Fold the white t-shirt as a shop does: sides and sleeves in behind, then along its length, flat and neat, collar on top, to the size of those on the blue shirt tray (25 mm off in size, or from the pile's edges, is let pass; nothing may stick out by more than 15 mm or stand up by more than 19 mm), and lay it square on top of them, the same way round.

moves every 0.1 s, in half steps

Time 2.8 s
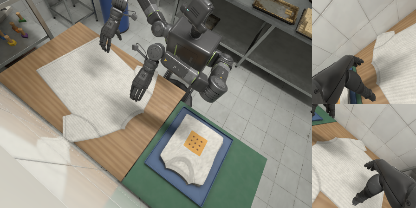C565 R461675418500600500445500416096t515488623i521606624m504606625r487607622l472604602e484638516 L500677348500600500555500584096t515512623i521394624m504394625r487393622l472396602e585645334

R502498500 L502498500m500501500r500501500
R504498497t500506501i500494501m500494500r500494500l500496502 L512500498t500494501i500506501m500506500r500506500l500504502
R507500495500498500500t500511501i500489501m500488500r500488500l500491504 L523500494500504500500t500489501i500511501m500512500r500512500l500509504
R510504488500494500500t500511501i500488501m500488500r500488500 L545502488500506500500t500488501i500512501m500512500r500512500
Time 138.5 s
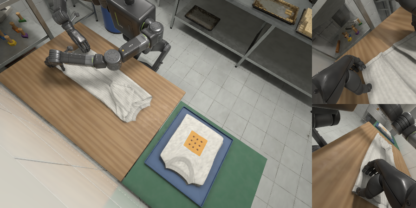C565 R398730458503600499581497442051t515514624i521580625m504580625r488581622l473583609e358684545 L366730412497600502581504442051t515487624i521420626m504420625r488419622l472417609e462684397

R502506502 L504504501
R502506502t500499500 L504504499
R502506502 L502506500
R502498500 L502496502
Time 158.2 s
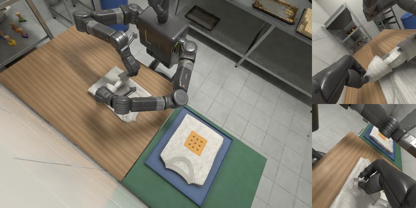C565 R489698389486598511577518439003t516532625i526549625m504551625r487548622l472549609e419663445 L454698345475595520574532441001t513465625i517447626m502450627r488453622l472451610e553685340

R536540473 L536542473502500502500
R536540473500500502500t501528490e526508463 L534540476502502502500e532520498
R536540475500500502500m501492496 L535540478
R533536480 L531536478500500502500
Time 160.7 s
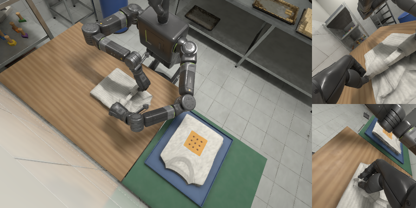C565 R506718376483598514575522438003t516531625i526548625m503550626r487548622l472549609e431670429 L470718332472594522572535441001t513465625i517447626m502450627r488453622l472451610e566694339

R524522484500500502500 L522522486498502498500
R524524484 L524524486499502496500
R525524483502500502500 L524522486497500496500
R526524485 L524522486497500496500
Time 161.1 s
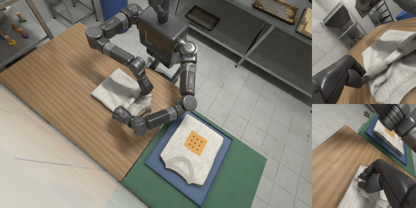C565 R510723373482597515575523438003t516531625i526548625m503550626r487548622l472549609e436672425 L474723330474594522573534440001t513465625i517447626m502450627r488453622l472451610e568696339

R524520488 L520520488497500496500
R521516490500500500500 L516516489497500496500
R513510494 L511510494
hold
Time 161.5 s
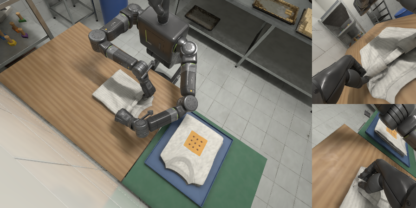C565 R514726370482597516575524438003t516531625i526548625m503550626r487548622l472549609e440674422 L478726327476595520573531440001t513465625i517447626m502450627r488453622l472451610e570697339

hold
L500498502
hold
R500498502
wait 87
R500498502498500498500t502529490i493489495m501492496r500500499 L500496502497500496500t504473489m502509495l500499500
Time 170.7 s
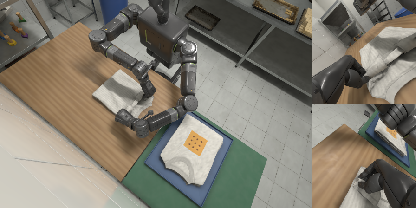C565 R514726370482597516575524438003t516531625i526548625m503550626r487548622l472549609e440674422 L478727327476595520573531440001t513465625i517447626m502450627r488453622l472451610e570697339

R500498502495500497500t500518494i494497498m500501498r500508501l498507501 L502496500495500495500t503484494i503508497m501499498r499492501l498493501e499486496
R500496502493500493500t500498498i497514501m500513499r499524502l498517502e487502508 L502494500492500491500t502504498i504490500m501485499r499478501l498481501
R502496502492500489500t500486499i500526501m501522500r498529501l499523500 L506496497490500488500t502517499i503477500m500477499r499475501l500474500
R502496500490500488500t501482500i499521500m501519500r501519499l502522499 L504494499487500486500t501520500i502477499m501480500r500477500l501482499
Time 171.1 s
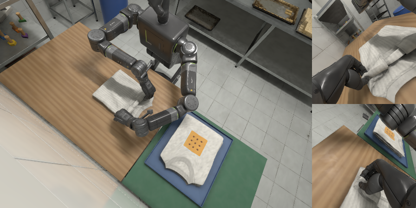C565 R514726370485598512576519438010t515532624i521557626m503558625r486563624l470561611e438675423 L479726326480596517575526439008t515466624i520443626m503441626r486439623l470439611e570694339

R502496502489500486500t500485500i499517499m501514500r502509498 L504496497487500486500i501483498m501487499r501489499l501491499
R500496500488500488500t500495500i500506499m500508500l502507499 L504494497487500486500t500506500i501494499m501494499l502494499
R502496502490500488500m500504500 L506494497487500486500t500501500i500499500r501499499
R502496500490500488500t500501500 L506494499487500486500m500499500
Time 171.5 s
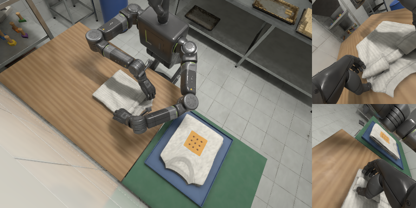C565 R515726369494600504577507437046t515516624i521577626m504576626r488577622l473579609e434678426 L480726325490599508577512437046t515484624i521422625m504424625r487423622l472422609e569690338

R504496501490500488500l500501500 L506496499489500486500l500499500
R502498502490500488500 L504496497489500486500i500501500
R502496502490500488500 L504496497489500486500
R502498500490500488500 L504496497487500486500
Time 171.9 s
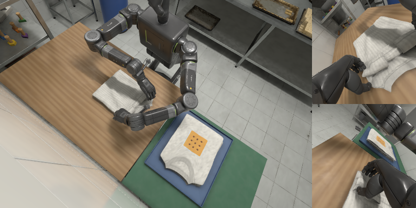C565 R516726368503600498577496436046t515516624i521577626m504577626r488577622l473579609e431682429 L482726323500600500577500437045t515483624i521423625m504423625r488423622l472421609e567688338

R502498502490500488500 L504494499488500488500
R502498502490500490500 L504496499490500490500
R502498502493500493500 L504496499493500493500
L502498502497500494500
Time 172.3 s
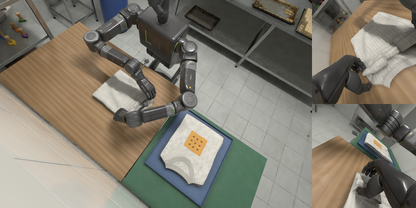C565 R517726368510599492577487437046t515516624i521577626m504577626r488577622l473579609e429686431 L482725322507600494577490437045t515483624i521423625m504423625r488423622l472421609e565685338

hold
R500498502500500498500
hold
hold
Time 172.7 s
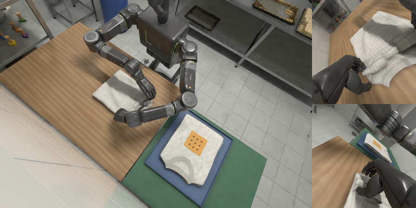C565 R517726368511599491576486437046t515516624i521577626m504577626r488577622l473579609e429686431 L483725322509599493577489437045t515483624i521423625m504423625r488423622l472421609e565685338

hold
Rt500501500
L498498502
hold
hold
L501498504
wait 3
R502498502 L502498502
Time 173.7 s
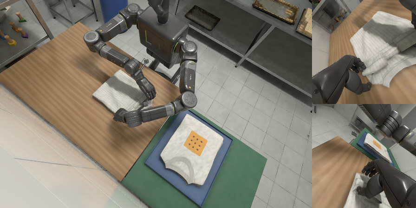C565 R517726368511599491576486437045t515517624i521577626m504577626r488577622l473579609e429686431 L483725322509599493577489437045t515483624i521423625m504423625r488423622l472421609e565685338

R506498497 L508498499
R511498494 L515500495
R516500489 L519500491
R520500486e517494483 L523500490
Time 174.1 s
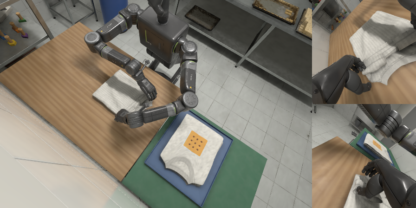C565 R518726367511599491576486437045t515517624i521577626m504577626r488577622l473579609e431686430 L484726321508599493577489437045t515483624i521423625m504423625r488423622l472421609e567685337

R522502486 L522500488
R520500486 L524500488498500502500
R522500486 L524500486
R522500484 L522500488e514496500
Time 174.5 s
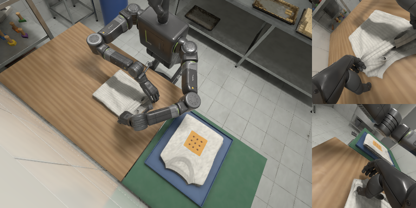C565 R523726363511599491576486437045t515517624i521577626m504577626r488577622l473579609e435686426 L490726318507599493577490437045t515483624i521423625m504423625r488423622l472421609e570686337

R522502484t500501501 L522502486e512496500
R522502484 L524502486e510498498
R524504484 L524502484e508500499
R524502484 L524500484
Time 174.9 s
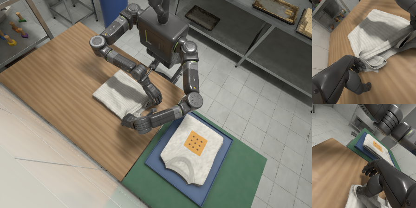C565 R527727360511599491576486437045t515517625i521577626m504577626r488577622l473579609e439686423 L494727315508599493577490437045t515483624i521423625m504423625r488423622l472421609e573685337

R524502484 L523500482
R522500484t500500499 L522500484
R522500484 L522500484
R522498484 L522500484
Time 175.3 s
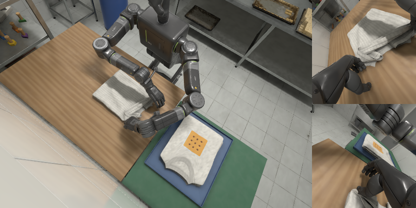C565 R532728355511599491576486437044t515518625i521577626m504577626r488577622l473579609e444686420 L498728311507599493577490437045t515483624i521423625m504423625r488423622l472421609e575685337

R522498486t500499500 L522500486
R516498489 L516498489
R511498494 L511496492
hold
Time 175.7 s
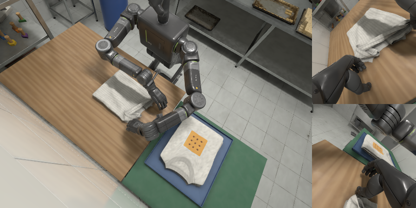C565 R535728353511599491576486437045t515517624i521577626m504577626r488577622l473579609e448686418 L502728308507599493577490437045t515483624i521423625m504423625r488423622l472421609e577686337

L500496502
R500498502
hold
hold
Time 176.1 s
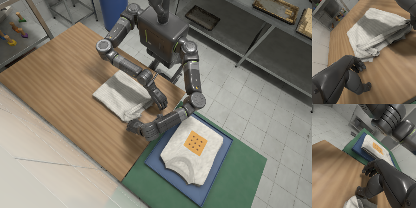C565 R536728353511599491576486437045t515517624i521577626m504577626r488577622l473579609e448687417 L502728308507599493577490437045t515483624i521423625m504423625r488423622l472421609e577685337

R499486504 L500486502
R499476504 L500472502
R498466502 L500462502
R501468504 L499462504
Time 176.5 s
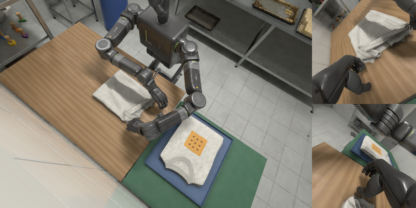C565 R535724353511599491576486437045t515517624i521577626m504577626r488577622l473579609e448685417 L502723308507599493577490437045t515483624i521423625m504423625r488423622l472421609e577684337

R500468502e503472495 L499462504
R500470502e501466496 L499464504
R500478502 L500476502
hold
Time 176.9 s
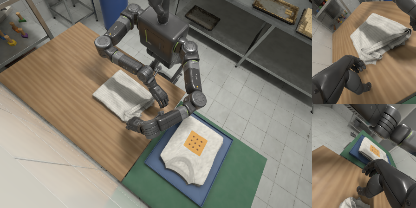C565 R536719353511599491576486437045t515517624i521577626m504577626r488577622l473579609e448680417 L502718308507599493577490437045t515483624i521423625m504423625r488423622l472421609e576682337

L500496502
hold
hold
R490494510500502502500 L498492513500502498500t500506500i500494500m500494500r500494500l500494500
R478488516 L496486521497502496500t500511500i500488500m500488500r500488500l500488499
